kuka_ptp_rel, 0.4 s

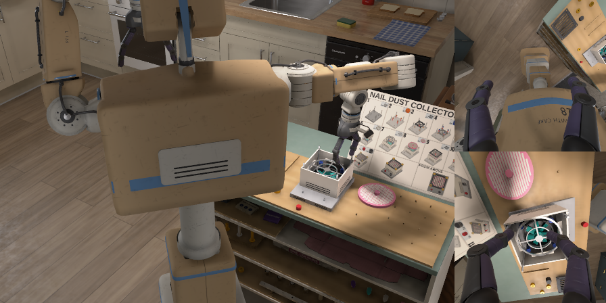R joints 81 90 -107 103 -65 -5 -16, 230 -548 150, 0 1 -100, -47 88 0, 56, tips 0 -36 146, 0 36 147. L joints 158 2 -108 93 -70 67 -89, 274 72 559, 0 0 -100, 0 -100 0, 126, tips 0 75 146, 0 -74 147. Torso joints 701. Base. Camera -1074 140 1148, 81 -17 -56, -22 -97 -2

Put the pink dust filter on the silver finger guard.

R: PTP_REL {A1 -7.63, A2 3.21, A3 -5.22, A4 -14.63, A5 13.16, A6 7.77, A7 -15.95}
R: GRIP(33.9)
R: SET_thumb({thumb_x 0.0, thumb_y 8.3, thumb_z 0.0})
R: SET_index({index_x 0.0, index_y -7.8, index_z 0.0})
L: PTP_REL {A1 -0.06, A2 0.10, A3 -0.16, A4 0.01, A5 0.03, A6 -0.04, A7 -0.15}
